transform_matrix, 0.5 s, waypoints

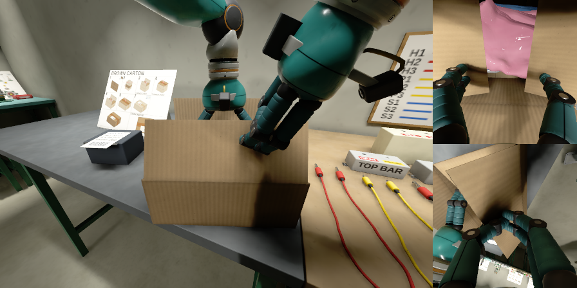R 405 -46 170, 35 33 -88, -93 17 -31, 0, tips 0 -1 142, 12 4 146, -12 3 146. L 525 -8 98, 0 -4 -100, 5 100 -4, 124, tips 0 70 146, 12 -71 146, -12 -70 147. Base. Head 2 25. Camera 199 3 258, 90 3 -43, 3 -100 0
right matrix: -0.046 -0.935 0.352 0.405 -0.930 0.169 0.328 -0.046 -0.366 -0.312 -0.877 0.170; gripper: 0.000; thumb: 0.000 -0.001 0.142; index: 0.012 0.004 0.146; middle: -0.012 0.003 0.146
left matrix: -0.999 0.052 0.001 0.525 0.052 0.998 -0.041 -0.008 -0.003 -0.041 -0.999 0.098; gripper: 0.124; thumb: 0.000 0.070 0.146; index: 0.012 -0.071 0.146; middle: -0.012 -0.070 0.147
base: 0.000 0.000 0.000
head: 0.029 0.444

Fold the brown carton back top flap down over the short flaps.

right matrix: -0.010 -0.962 0.272 0.430 -0.930 0.108 0.350 -0.052 -0.367 -0.249 -0.896 0.141; thumb: 0.000 -0.002 0.143; index: 0.012 0.000 0.144; middle: -0.012 -0.002 0.144
left matrix: -0.999 0.054 -0.005 0.524 0.054 0.998 -0.044 -0.008 0.002 -0.044 -0.999 0.095; gripper: 0.123; thumb: 0.000 0.071 0.146; index: 0.012 -0.069 0.147; middle: -0.012 -0.071 0.147
